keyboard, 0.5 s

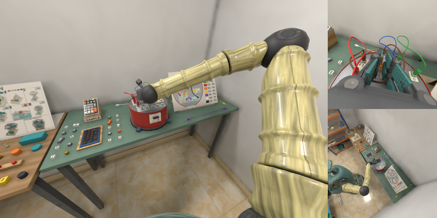R -147 316 646, -36 40 84, 92 0 39, 11. Base. Head -18 34. Camera 497, 0 56 83, 100 0 0

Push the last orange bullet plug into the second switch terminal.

> r2 w1 z6
